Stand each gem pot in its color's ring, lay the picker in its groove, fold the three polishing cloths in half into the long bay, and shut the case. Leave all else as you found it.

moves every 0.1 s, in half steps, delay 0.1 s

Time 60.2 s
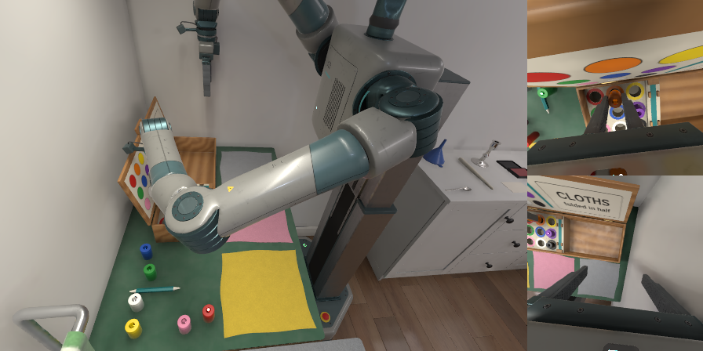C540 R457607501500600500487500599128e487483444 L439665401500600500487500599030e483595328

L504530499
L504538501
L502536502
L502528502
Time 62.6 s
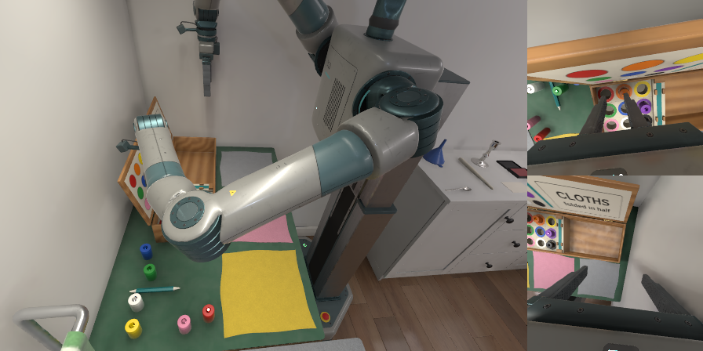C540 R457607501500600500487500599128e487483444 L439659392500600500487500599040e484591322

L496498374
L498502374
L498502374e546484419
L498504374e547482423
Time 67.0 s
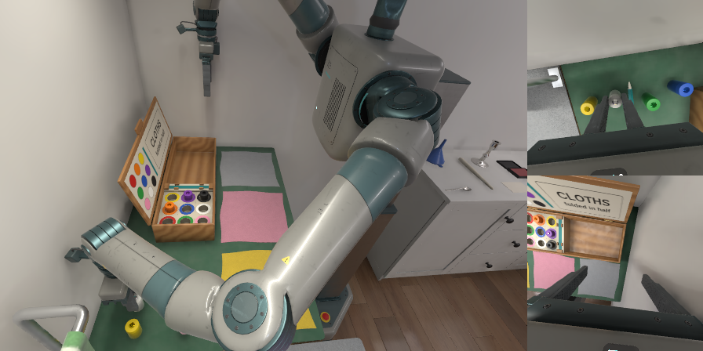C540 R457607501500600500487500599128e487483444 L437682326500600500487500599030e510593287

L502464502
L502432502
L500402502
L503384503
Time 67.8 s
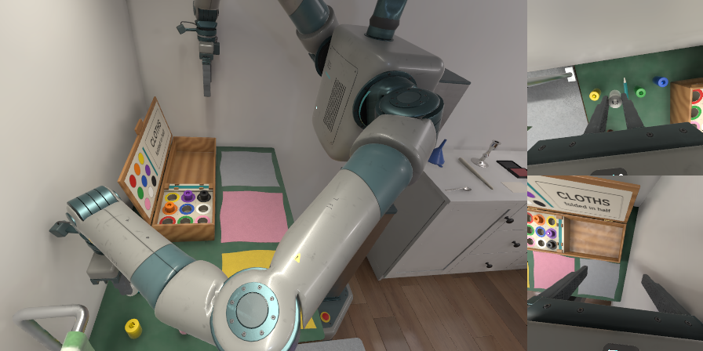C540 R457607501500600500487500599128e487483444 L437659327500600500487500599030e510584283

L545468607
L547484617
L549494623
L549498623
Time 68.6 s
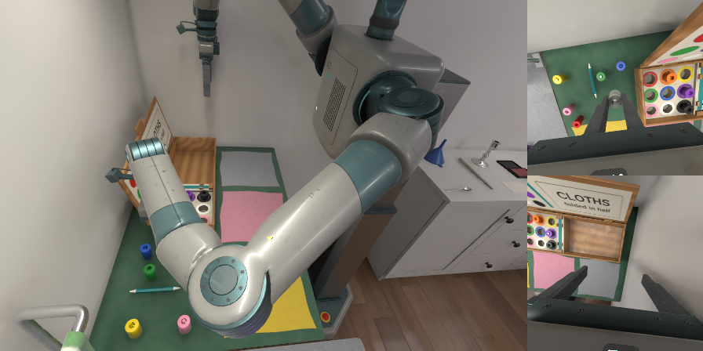C540 R457607501500600500487500599128e487483444 L450654361500600500487500599030e501586292

L551498622
L551498622
L551498622
L551498622
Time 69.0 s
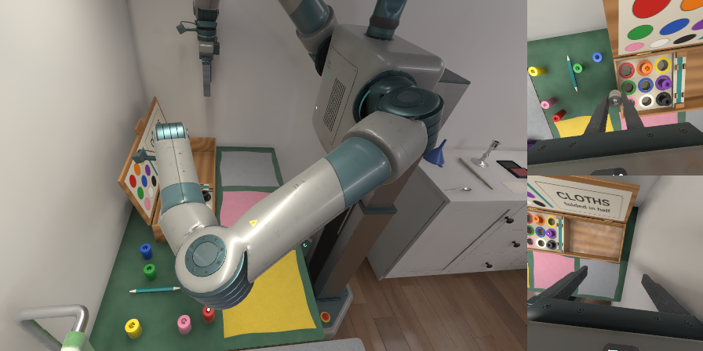C540 R457607501500600500487500599128e487483444 L457654380500600500487500599030e494589302

L551498622
L546514611
L540542594
L529562568
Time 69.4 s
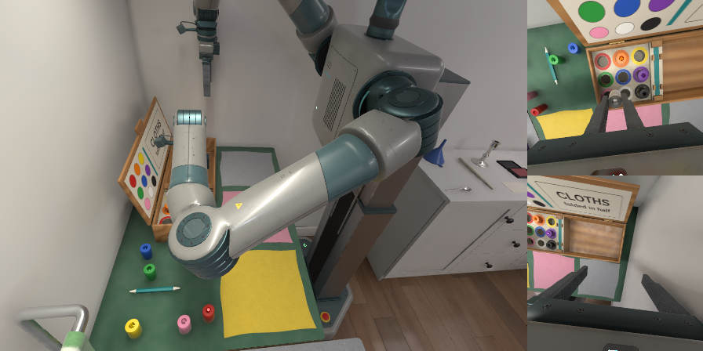C540 R457607501500600500487500599128e487483444 L464655398500600500487500599030e488594316

L519566539
L508550519
L505530505
hold
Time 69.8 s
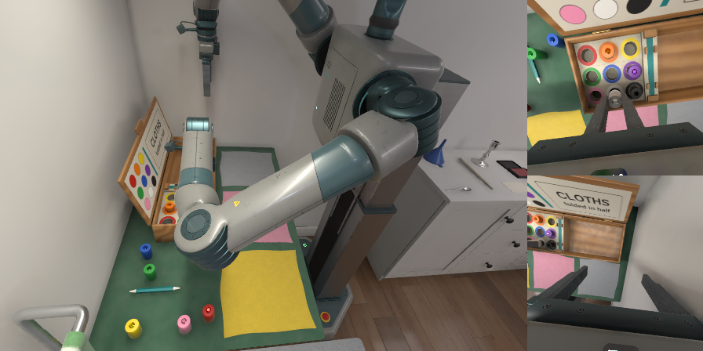C540 R457607501500600500487500599128e487483444 L467664404501600500487500599030e488600323

hold
L502500500
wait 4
L503500497
hold
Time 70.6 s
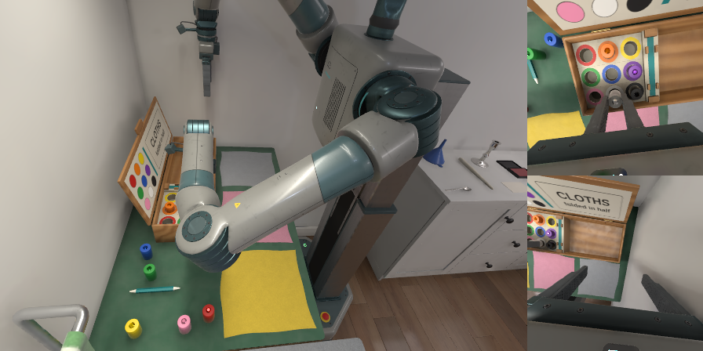C540 R457607501500600500487500599128e487483444 L467665404500600500487500599030e489601323

hold
L502498500
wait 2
L502506500
L502516500e500502500
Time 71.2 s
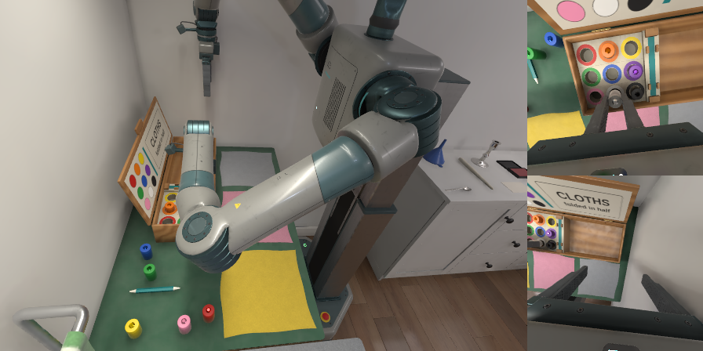C540 R457607501500600500487500599128e487483444 L467666404500600500487500599030e489601323

L502530502
L502538502
L502536502
L502528502
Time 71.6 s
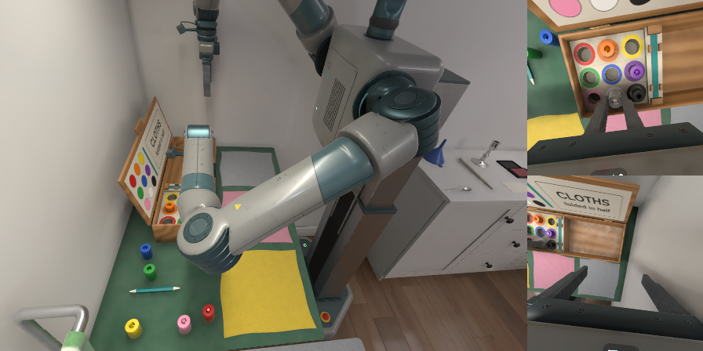C540 R457607501500600500487500599128e487483444 L467670404501600500487500599030e489603323

L502516500
L502508500
hold
hold
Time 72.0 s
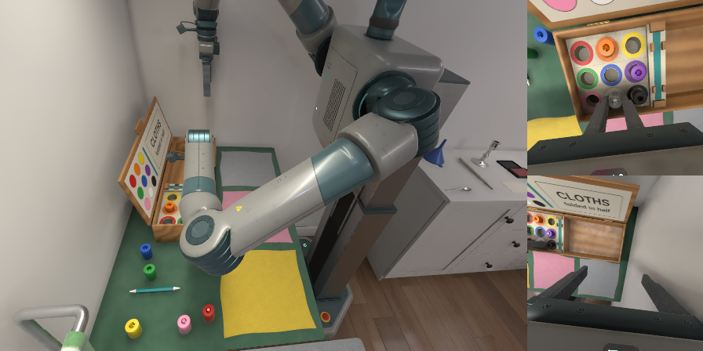C540 R457607501500600500487500599128e487483444 L467673404500600500487500599030e490604323

hold
L502498500500500500510
hold
hold
hold
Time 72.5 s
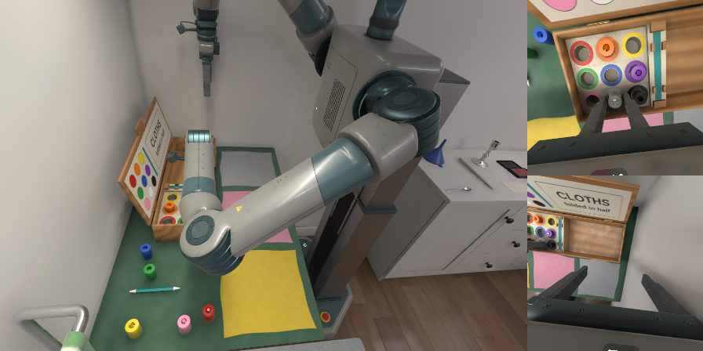C540 R457607501500600500487500599128e487483444 L467673404500600500487500599040e490604323

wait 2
L502476502
L502450498
L497422488
L493408469
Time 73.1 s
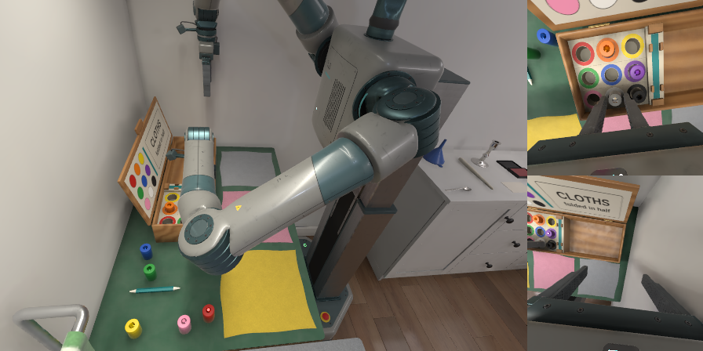C540 R457607501500600500487500599128e487483444 L467669404500600500487500599040e490603323

L483424438
L477452411
L470478390e532464409
L468494380e540468408
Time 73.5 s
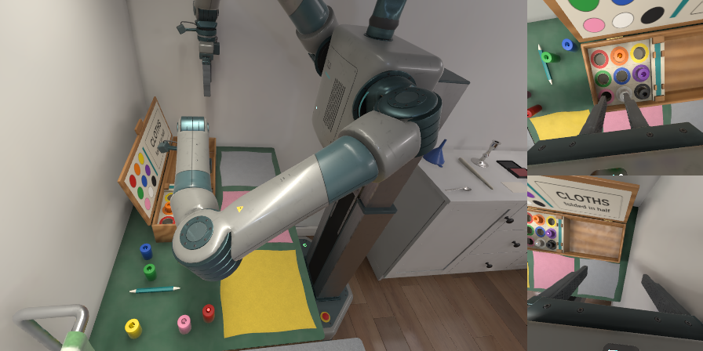C540 R457607501500600500487500599128e487483444 L464659395500600500487500599040e489597316

L467498376e544468409
L465500375
L465500375
L465502375
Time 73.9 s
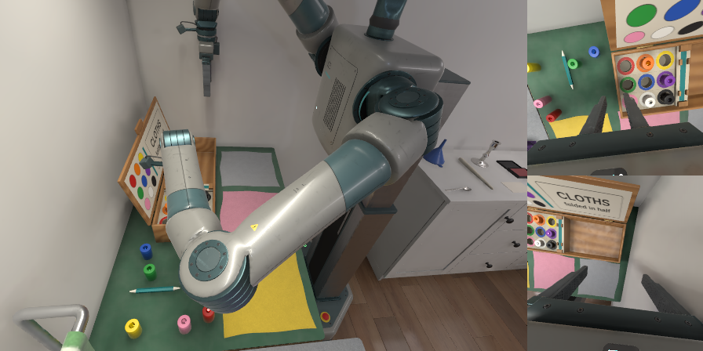C540 R457607501500600500487500599128e487483444 L459659376500600500487500599040e496592302

L467502374
L467502374
L465500375
L465500376
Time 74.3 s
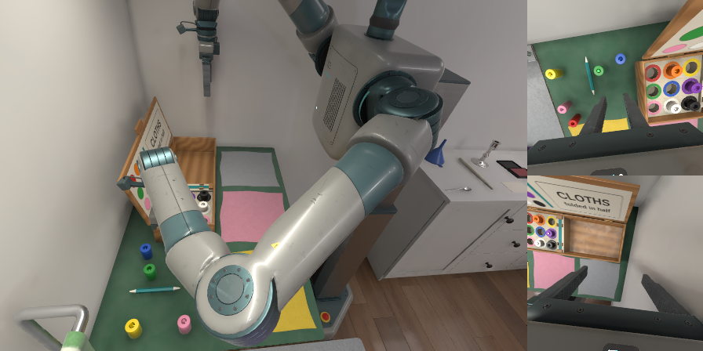C540 R457607501500600500487500599128e487483444 L454659357501600500487500599040e504589290

L465500376e541476452
L465502376e538476457
L465502376e533474462
L467502376
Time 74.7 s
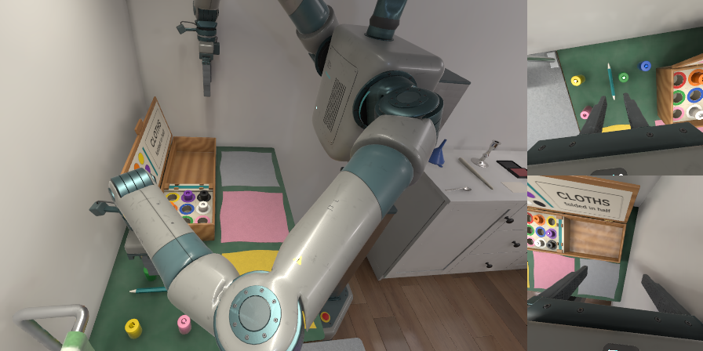C540 R457607501500600500487500599128e487483444 L448660338501600500487500599040e511585282

L465502376
L466506378
L471530394
L478560417
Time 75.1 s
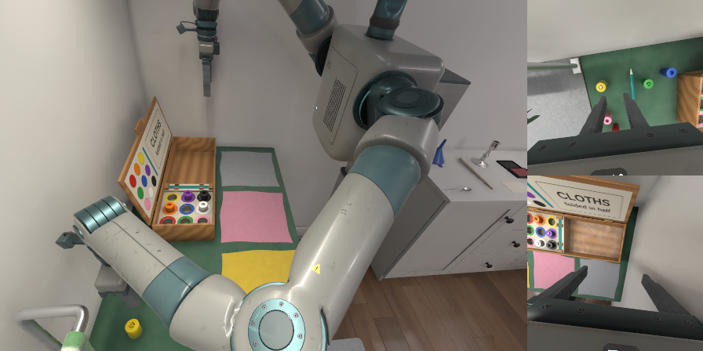C540 R457607501500600500487500599128e487483444 L443661319501600501487500599040e516582277

L487590448
L494608473
L498598492498500502500
L502578500
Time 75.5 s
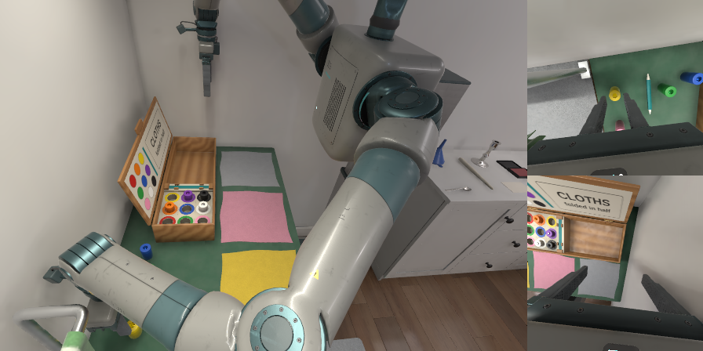C540 R457607500500600500487500599128e487483444 L441674310501600501487499599040e517586278

L502546502
hold
hold
hold
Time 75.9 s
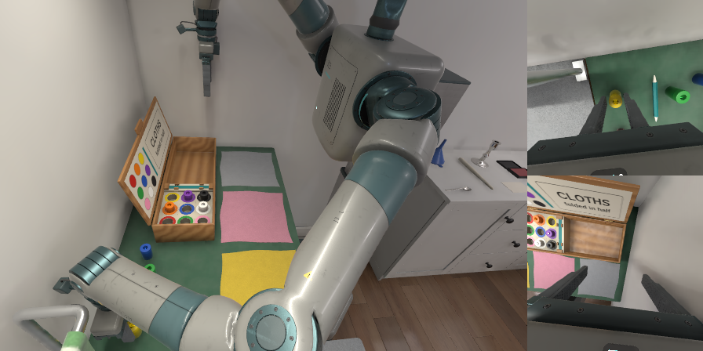C540 R457607501500600500487500599128e487483444 L441682310500600500487500599040e517591280

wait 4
L501496504
hold
hold
L501496504500500500495
hold
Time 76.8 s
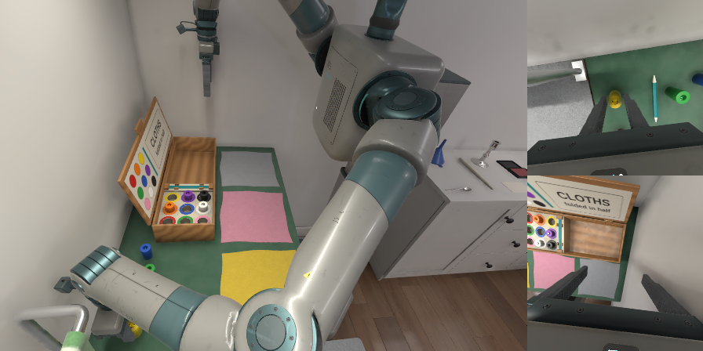C540 R457607501500600500487500599128e487483444 L441682310500600500487500599040e517591280

L500498502500500500495
L502498502
L502498502500500500495
hold
L502498502500500500495
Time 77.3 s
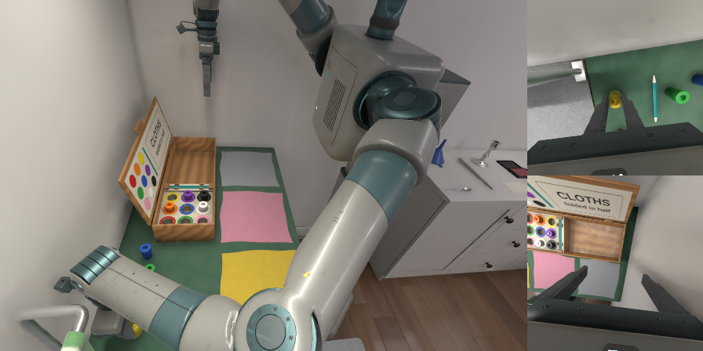C540 R457607501500600500487500599128e487483444 L441682310500600500487500599030e517591280

L502498502500500500504
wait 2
L502474502e493484497
L502450502
L500414502
L503392503
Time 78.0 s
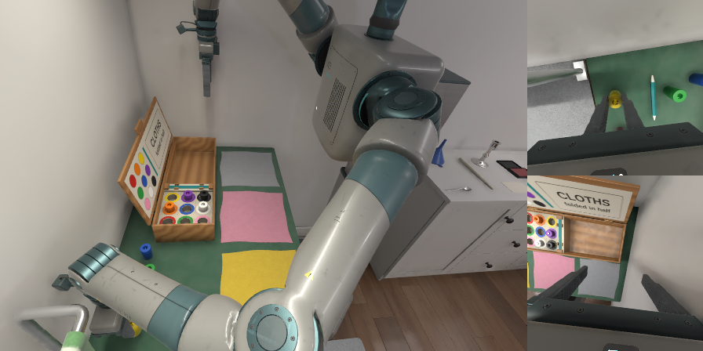C540 R457607500500600500487500599128e487483444 L441678310500600500487500599030e517589279

L502376508
L501374516
L501396545
L500426578e465476518
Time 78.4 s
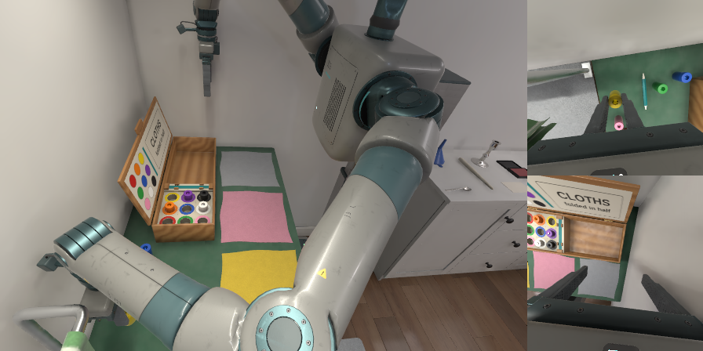C540 R457607501500600500487500599128e487483444 L440661311499600500487500599030e518582276

L500458606
L500478623
L499490631
L499494631
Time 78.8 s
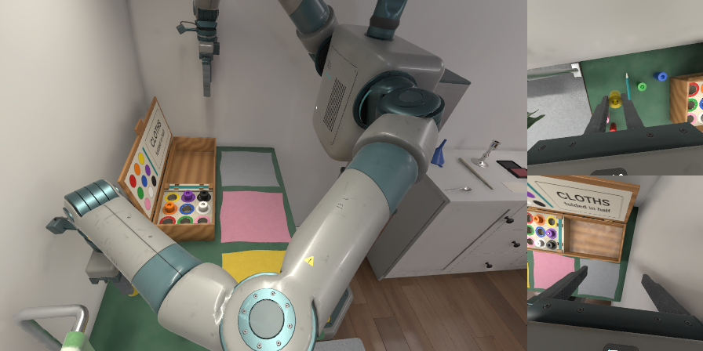C540 R457607501500600500487500599128e487483444 L440654326500600500487500599030e512580279

L500496633
L500498633e437516569
L500498633
L500498633
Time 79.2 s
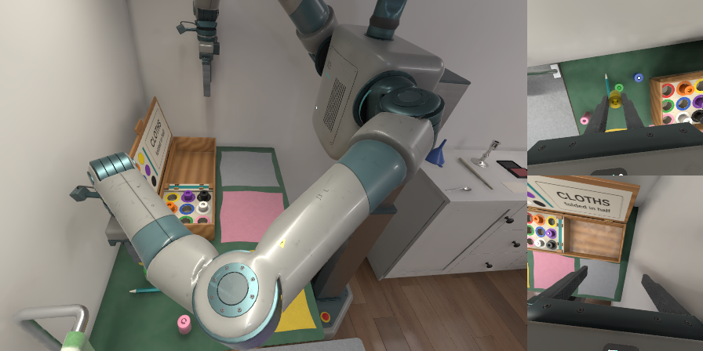C540 R457607501500600500487500599128e487483444 L439654346500600500487500599030e504583288

L500498633
L500498633
L499498631
L499498631e442510594
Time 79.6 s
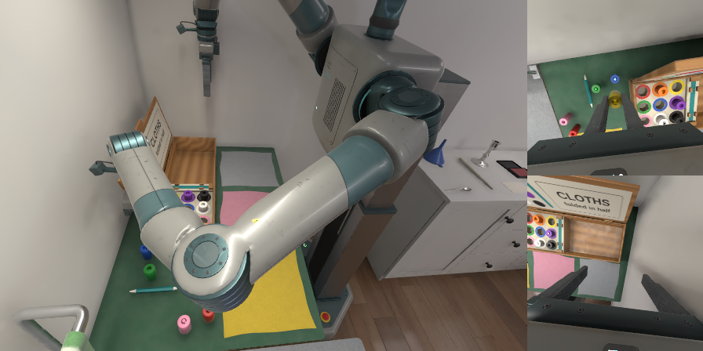C540 R457607501500600500487500599128e487483444 L439654366500600500487500599030e495585299

L499498631
L500496633
L500496633
L499496631
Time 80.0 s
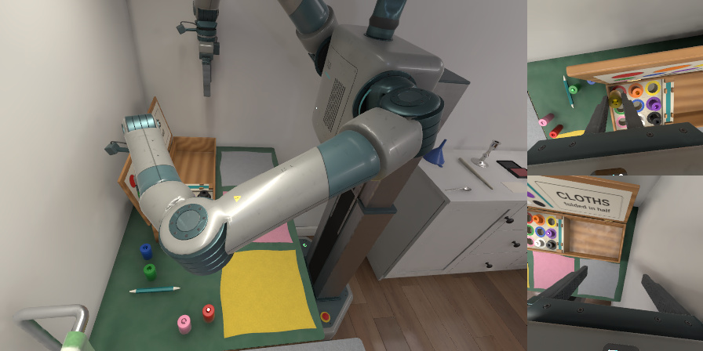C540 R457607501500600500487500599128e487483444 L438654386500600500487500599030e486587313

L499498631
L500504627
L501528612
L500554588e487526584
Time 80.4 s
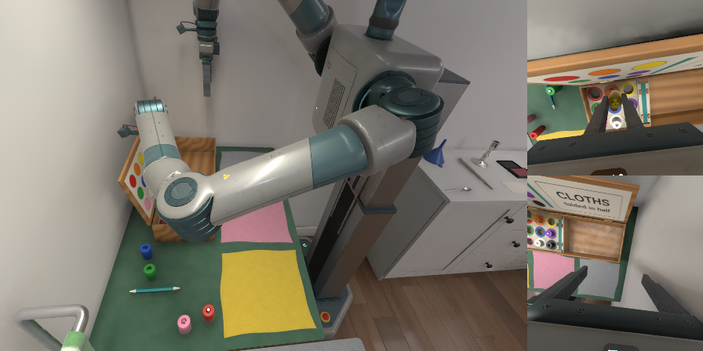C540 R457607501500600500487500599128e487483444 L437654406501600500487500599030e480588330

L501566555
L502560528
L502540510
hold
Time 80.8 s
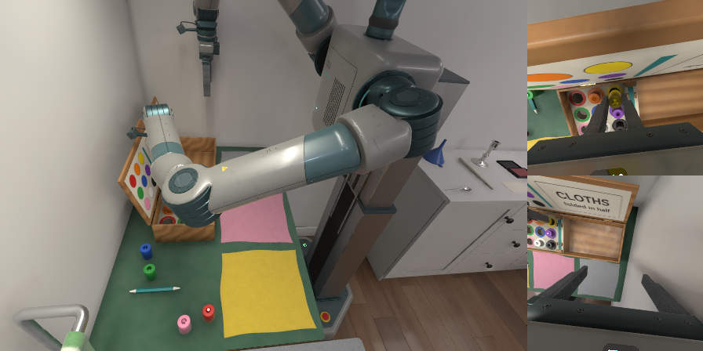C540 R457607501500600500487500599128e487483444 L437663415500600500487500599030e478592340

hold
hold
hold
hold
hold
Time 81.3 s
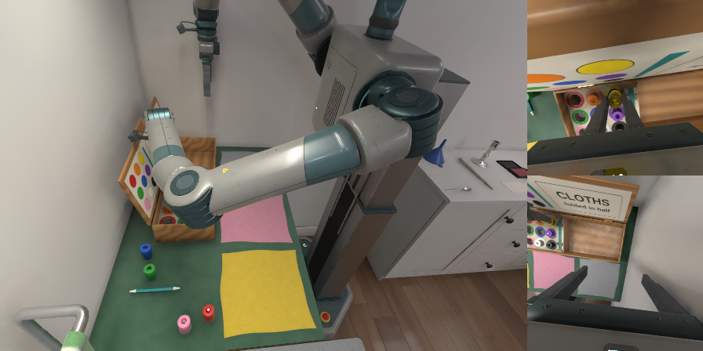C540 R457607501500600500487500599128e487483444 L437665415500600500487500599030e479594341

hold
L503498497
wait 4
L502508500
L502518500
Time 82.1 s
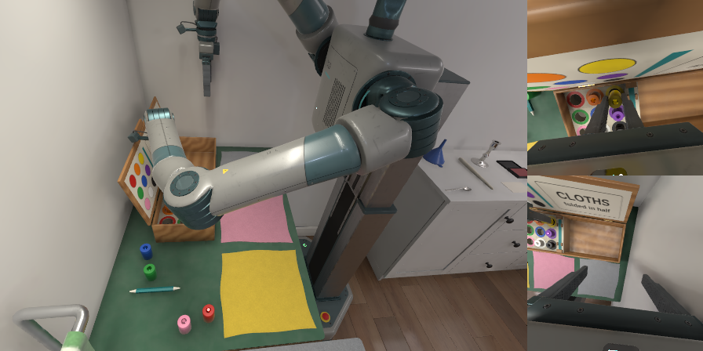C540 R457607501500600500487500599128e487483444 L437665415500600500487500599030e479594340

L502530500
L502536498
L502534498
L502528498
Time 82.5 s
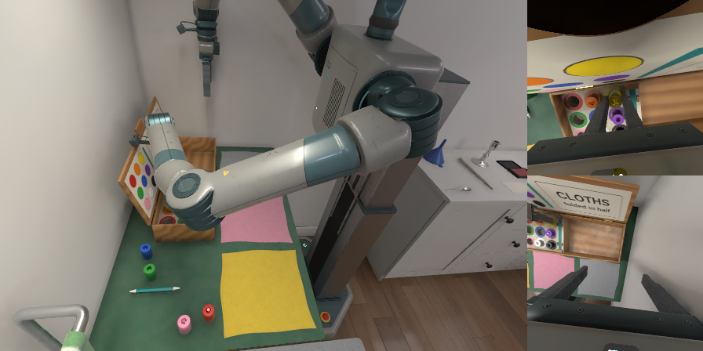C540 R457607501500600500487500599128e487483444 L437670415500600500487500599030e480596341

L502518500
hold
hold
hold
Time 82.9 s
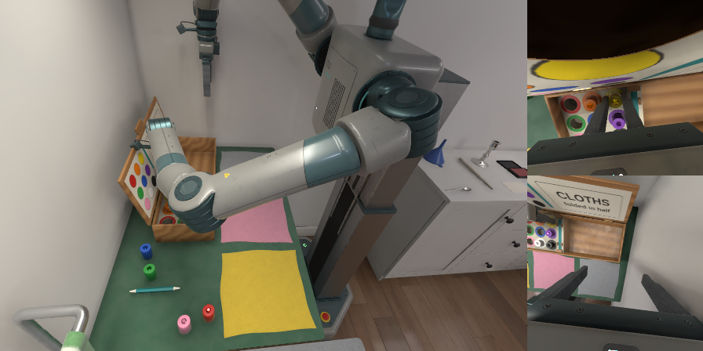C540 R457607501500600500487500599128e487483444 L437673414500600500487500599030e481598342

L502498500500500500510
L502498500500500500507
hold
hold
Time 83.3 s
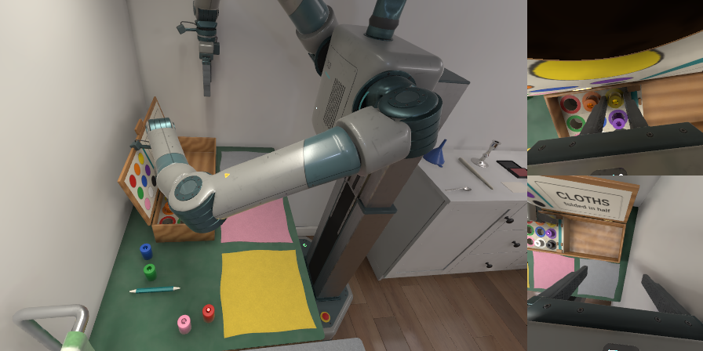C540 R457607501500600500487500599128e487483444 L437673414500600500487500599037e481598342

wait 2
L502476500
L502452498
L504426489500504500500
L506418478500510502500
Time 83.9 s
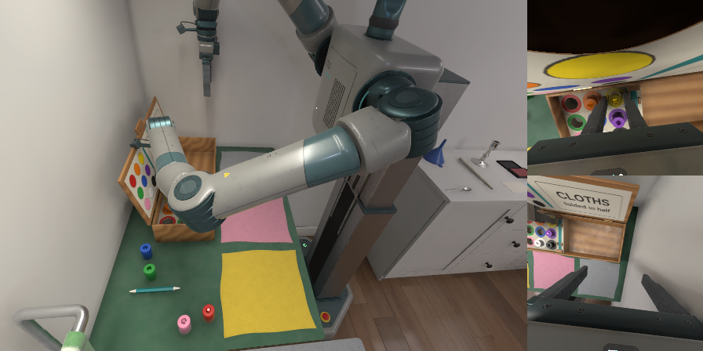C540 R457607501500600500487500599128e487483444 L437671414500600500487500599037e480597341

L509430467500524502500e493458457
L512450461503536503500
L514472452503546503500
L515484446505550503500
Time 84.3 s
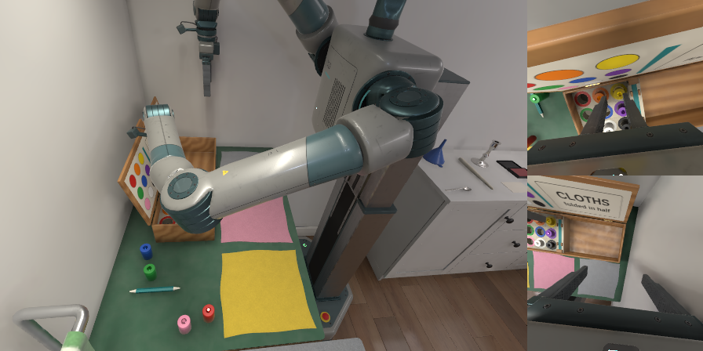C540 R457607501500600500487500599128e487483444 L438660411499600501496499600037e479591335

L516492441505550503500
L516494439505550503500
L516494439505550503500
L516494441505552503500
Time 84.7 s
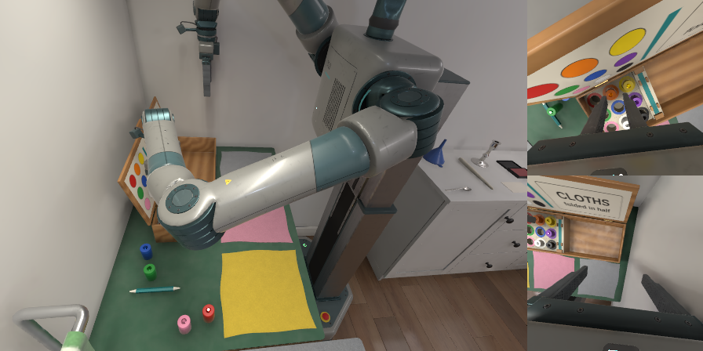C540 R457607501500600500487500599128e487483444 L440658402497600504522497597037e482589325

L516494441505552503500
L516494441505552503500
L516494439505552505500
L516494439505550505500
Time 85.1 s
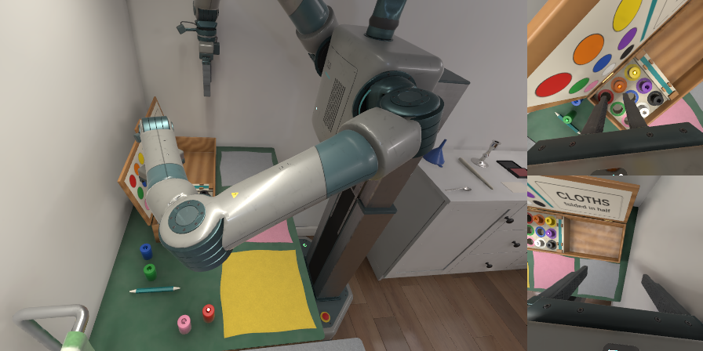C540 R457607501500600500487500599128e487483444 L442658393497600507548495587037e486587315

L518494439503550505500e530480438
L516494441503550503500
L516496441503552503500
L510498443505552503500
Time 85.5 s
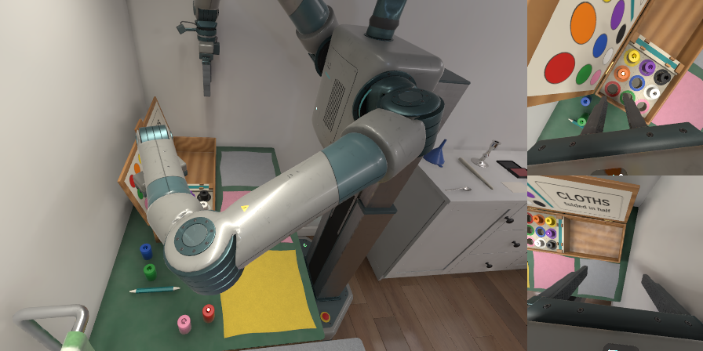C540 R457607501500600500487500599128e487483444 L445657384497599510570495571037e491585305

L502502440505552505500
L489506441505550505500
L469516439506550507500
L450526437508550509500
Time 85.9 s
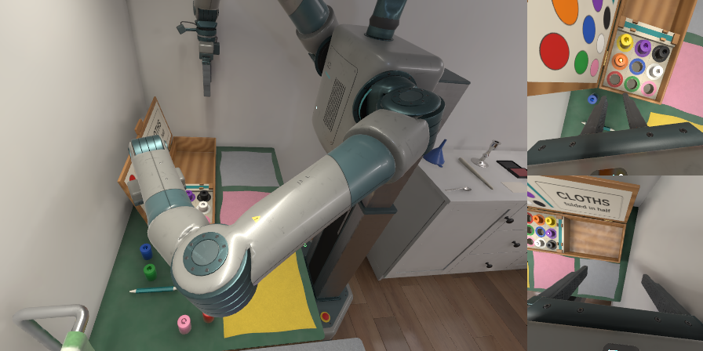C540 R457607501500600500487500599128e487483444 L445657375498599514587495549037e496583297

L436536440508550510500
L431544445508548510500
L441562462506538509500
L455578479504526507500
